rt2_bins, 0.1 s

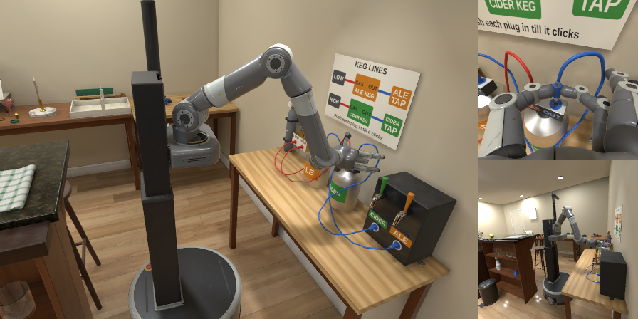R 764 -167 1040, 91 35 -24, 37 -93 2, 8, tips 0 -18 158, 30 94 177, 0 13 161, -30 94 176. Base. Camera -102 -1112 1610, 28 84 -47, 95 -30 4

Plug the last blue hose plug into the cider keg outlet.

0 127 128 126 127 127 128 255 128 128 128 128 128 128 128 128 128 128 128 128 128 128 128
